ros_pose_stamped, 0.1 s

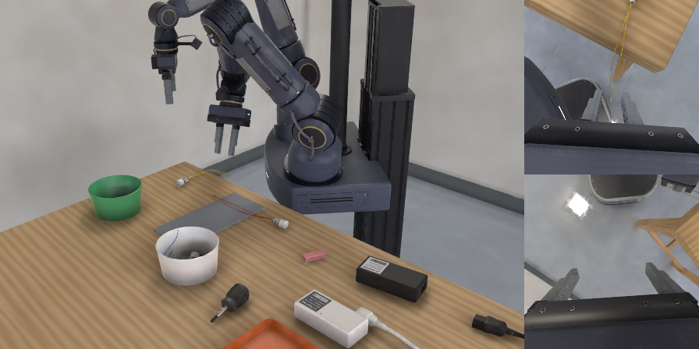R 444 -111 941, 0 0 -100, 0 100 0, 110. L 295 51 821, 19 38 -90, 89 -45 -1, 31. Camera 283 1571 1474, -5 -90 -43, -100 7 -2
right_pose: {position: {x: 0.4442, y: -0.1112, z: 0.9411}, orientation: {x: 0.001, y: -1.000, z: 0.000, w: 0.001}}
right_gripper: {position: 0.1100}
left_pose: {position: {x: 0.2952, y: 0.0510, z: 0.8214}, orientation: {x: -0.831, y: -0.512, z: -0.185, w: 0.117}}
left_gripper: {position: 0.0310}

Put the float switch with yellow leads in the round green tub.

right_pose: {position: {x: 0.4443, y: -0.1113, z: 0.9411}, orientation: {x: 0.001, y: -1.000, z: 0.000, w: 0.001}}
left_pose: {position: {x: 0.2949, y: 0.0520, z: 0.8135}, orientation: {x: -0.832, y: -0.510, z: -0.186, w: 0.115}}
